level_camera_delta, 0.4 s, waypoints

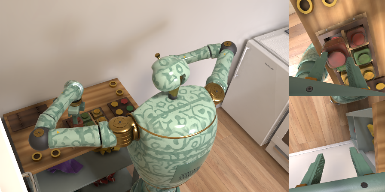R 258 1245 1287, -1 100 0, -86 -1 -52, 53. L -222 1218 1011, 0 100 1, 5 -1 100, 39. Base. Camera 2238, 7 71 70, 100 -10 0

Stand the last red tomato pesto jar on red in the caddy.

R499500500500500499500 L501520498500500500490 B500500500
